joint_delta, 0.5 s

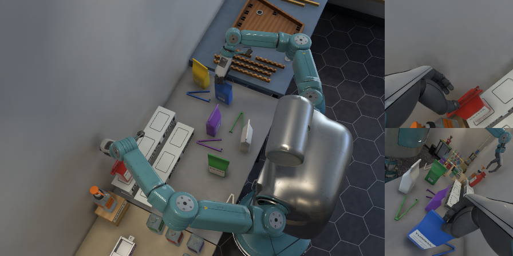R joints 79 68 -69 89 116 -77 -64, 470 -340 202, -1 0 -100, 16 99 0, 2, tips 16 37 124, 21 54 125, 4 54 125. L joints 126 28 -120 63 101 -56 34, 675 228 350, 0 -2 -100, -100 1 0, 28, tips 15 -25 125, 21 -69 126, 4 -68 126. Torso joints 313. Base. Camera 98 562 1641, 25 -38 -89, -90 -43 -6

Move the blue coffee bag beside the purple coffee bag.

R509473493503408611719498t501509497i499494498m500496498 L500501500501500500500501t500501500i500500500m500500500 B500500500
